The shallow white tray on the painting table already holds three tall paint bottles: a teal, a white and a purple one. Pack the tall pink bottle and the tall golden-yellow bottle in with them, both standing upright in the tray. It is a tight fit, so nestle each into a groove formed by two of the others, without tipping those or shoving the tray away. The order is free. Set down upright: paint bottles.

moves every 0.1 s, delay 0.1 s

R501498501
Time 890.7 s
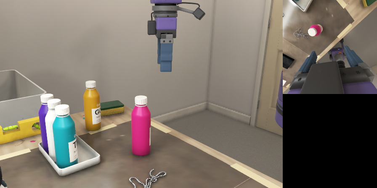C517 R517539437501600500499500600094e557432442

B504498500
B514493500
R500500502 B528487500
B540481500
B548477500
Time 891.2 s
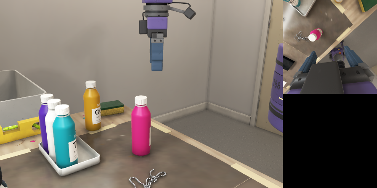C517 R509539440501600501499499600094e550432445

B551476500
B550477500
B545480500
B536485500
B524490500
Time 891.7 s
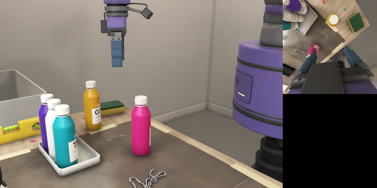C517 R482540453501600500499500600094e524432458

hold
hold
hold
hold
hold
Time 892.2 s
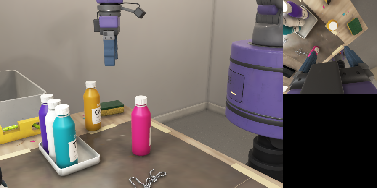C517 R478539454501600500499500600094e518431459

hold
hold
hold
hold
hold
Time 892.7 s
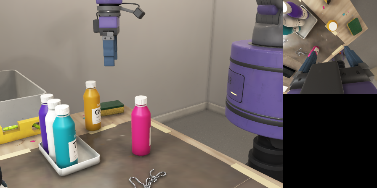C517 R478539454501600500499500600094e518432460

R497500503500493500493
R491503505500486500486
R486505507500484500500
R481507508500484501490
R478510509500484501500
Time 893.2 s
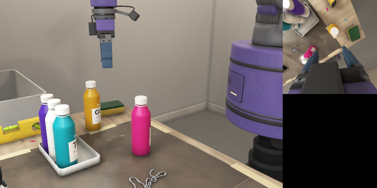C517 R473542456501600501479500598076e515434461

R477514510500483501493
R479513509499484501500
R483511508500484501493
R489510505500483501500
R492507503500485501500
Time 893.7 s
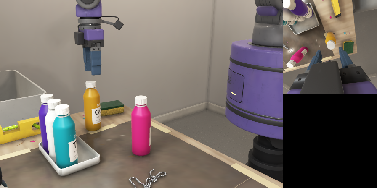C517 R462549460501600500450500586058e506444465

R497502502500491501500
hold
hold
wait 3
R501498502
R502497502
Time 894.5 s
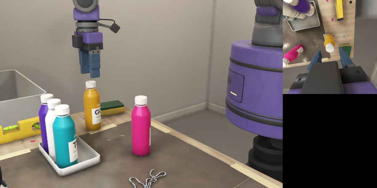C517 R461551460500600500440500580058e505446465

hold
hold
hold
R500504501
R501510500
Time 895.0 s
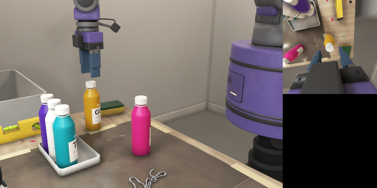C517 R461551461500600500440500580058e505446465

R501516500
R501518500
R501515501
R501510501
hold
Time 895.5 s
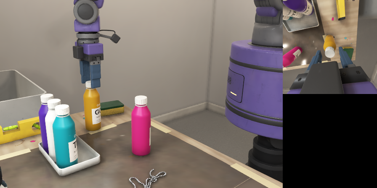C517 R461559460500600500440500580058e502452465

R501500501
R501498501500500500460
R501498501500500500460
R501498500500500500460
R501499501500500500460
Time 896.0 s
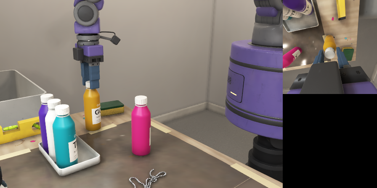C517 R461560460500600500440500580039e502453465

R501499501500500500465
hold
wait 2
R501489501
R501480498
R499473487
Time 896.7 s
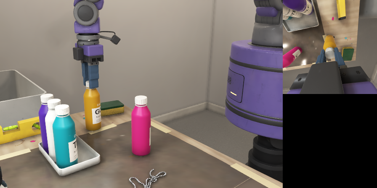C517 R461559460500600500440500580031e502452465

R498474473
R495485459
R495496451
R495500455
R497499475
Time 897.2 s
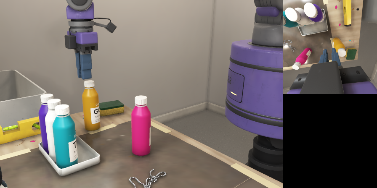C517 R459550444501600501440500580011e504448452

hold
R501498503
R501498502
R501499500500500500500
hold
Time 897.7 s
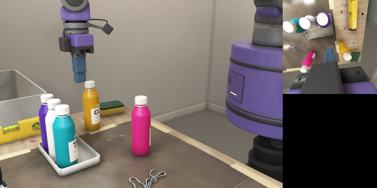C517 R458550437500600501440500580000e504449448

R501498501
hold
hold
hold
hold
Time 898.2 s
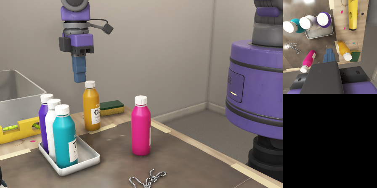C517 R458550437500600501440500580000e504449448

hold
R502496508500500500540
R503494517500500500540
R504492529499500500540
R505492536499500500540
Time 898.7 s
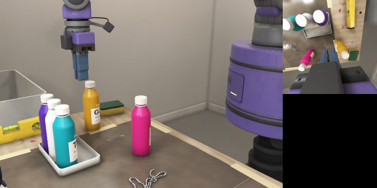C517 R458549442500600501440500580016e504448450

R505497539500500500537
R504502536
R503506527500500501500
R503508517
R503505508
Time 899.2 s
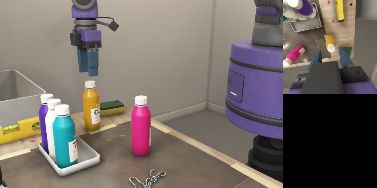C517 R460550459500600500440500580058e505445464

hold
R501498500500500500500
hold
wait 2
R500504501
R500511500
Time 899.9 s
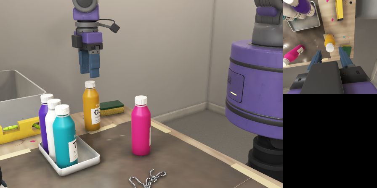C517 R460551460500600500440500580058e504446465

R500516500
R501517500
R501514501
R501509501
R501503501
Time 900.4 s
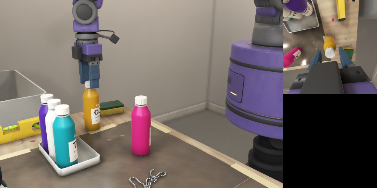C517 R460560460500600500440500580058e502452464

hold
R501498501500500500460
R501498501500500500460
R501499500500500500460
R502499500500500500460
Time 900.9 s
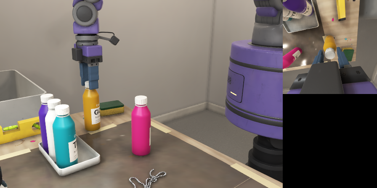C517 R460560460500600500440500580041e502453464

R501498501500500500463
hold
R501498501
hold
hold
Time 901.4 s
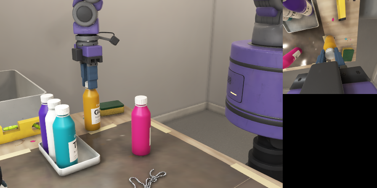C517 R460561460500600500440500580031e502453464

hold
R501489501
R501479499
R500473487
R498473473
R495483459
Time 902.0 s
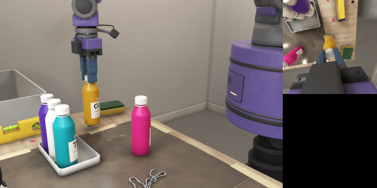C517 R460554457500600500440500580031e503449463

R495495452
R494500451
R495500457
R498499466
R499498478
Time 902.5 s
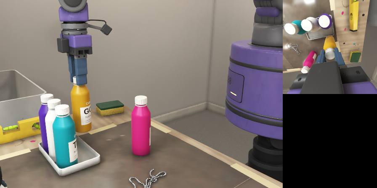C517 R457551433501600501440500580031e503450445

R500498491
hold
hold
hold
hold
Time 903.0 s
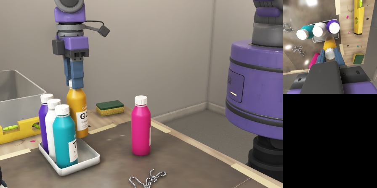C517 R456551427500600500440500580031e503452441

R495501498499500500500
R490504495
R489506494
R492503495
R497505498
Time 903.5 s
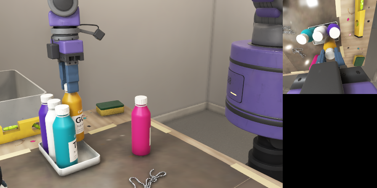C517 R453553425501600499440501580031e501456440

R500508500
R501509501
R501509501
R501506502
R501503501
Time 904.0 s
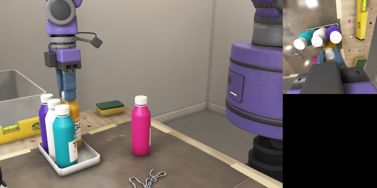C517 R452558424500600499440501580031e499461439

R501500501
hold
hold
R501499501499500500511
hold
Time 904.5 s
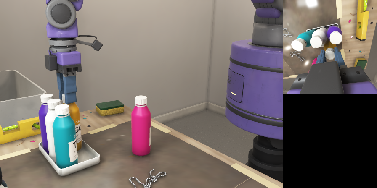C517 R452560424500600499440501580032e499462439

hold
hold
R501494501
R501486501
R505476501
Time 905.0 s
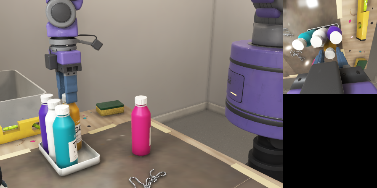C517 R452558424500600499440501580042e499461439

R514470500
R527473499500500500516
R539483498
R550494497
R551498497501500499500
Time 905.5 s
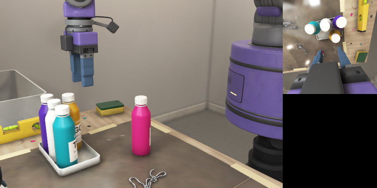C517 R465547423499600499440501580055e508446439

R552499497
R552499497
R549499497
R547502497
R535505498500500500500
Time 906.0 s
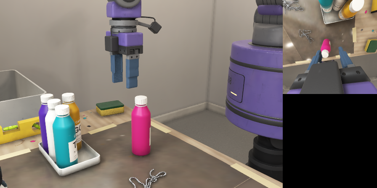C517 R492548422499600499440500580058e524436436

R522509499
R511508500
hold
R502499501
hold
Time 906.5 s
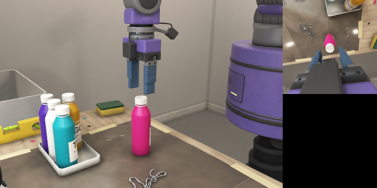C517 R501551421500600500440500580058e529436433

hold
R501503500
R501509500
R500514500
R500516501
R501513501
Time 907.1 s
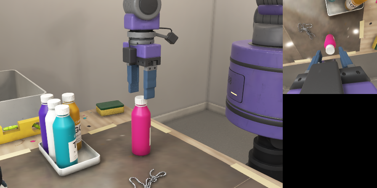C517 R501555421500600500440500580058e528439432

R501508501
R501503501
hold
R501498501500500500460
R501498501500500500460
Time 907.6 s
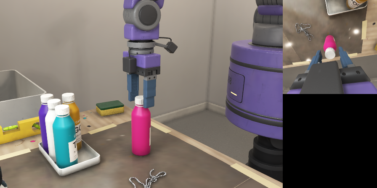C517 R501560421500600500440500580058e526443432

R501498501500500500460
R501498501500500500460
R501498501500500500463
hold
hold
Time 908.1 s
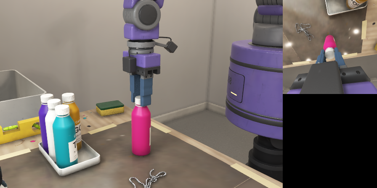C517 R501560421500600500440500580031e526443432

hold
R501489501
R498479500
R486473498
R471473495
R458484493
